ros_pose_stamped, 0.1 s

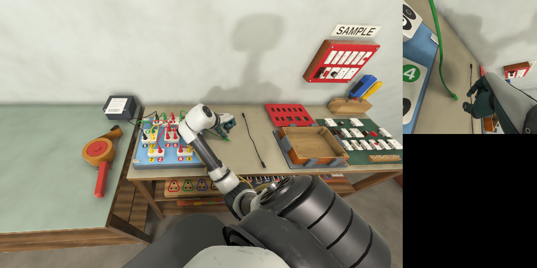R 359 -434 61, -40 -31 -86, 47 -88 10, 6, tips 15 32 124, 15 61 126, 7 44 74, -10 40 66, -22 39 59. Base. Head -38 46. Camera 95 -53 578, 48 -42 -77, -61 -79 5
pose: {position: {x: 0.3587, y: -0.4342, z: 0.0610}, orientation: {x: 0.940, y: 0.221, z: -0.238, w: 0.109}}
gripper: {position: 0.0055}
thumb: {thumb_x: 0.0149, thumb_y: 0.0322, thumb_z: 0.1245}
index: {index_x: 0.0153, index_y: 0.0615, index_z: 0.1256}
middle: {middle_x: 0.0066, middle_y: 0.0440, middle_z: 0.0739}
ring: {ring_x: -0.0100, ring_y: 0.0400, ring_z: 0.0659}
little: {little_x: -0.0217, little_y: 0.0393, little_z: 0.0592}
base: {forward: 0.0000, left: 0.0000, turn_left: 0.000}
head: {pan: -0.662, tilt: 0.806}

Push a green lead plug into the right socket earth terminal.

pose: {position: {x: 0.3601, y: -0.4345, z: 0.0572}, orientation: {x: 0.937, y: 0.229, z: -0.239, w: 0.112}}
gripper: {position: 0.0059}
thumb: {thumb_x: 0.0152, thumb_y: 0.0323, thumb_z: 0.1242}
index: {index_x: 0.0157, index_y: 0.0618, index_z: 0.1255}
middle: {middle_x: 0.0066, middle_y: 0.0433, middle_z: 0.0736}
ring: {ring_x: -0.0100, ring_y: 0.0401, ring_z: 0.0657}
little: {little_x: -0.0213, little_y: 0.0397, little_z: 0.0588}
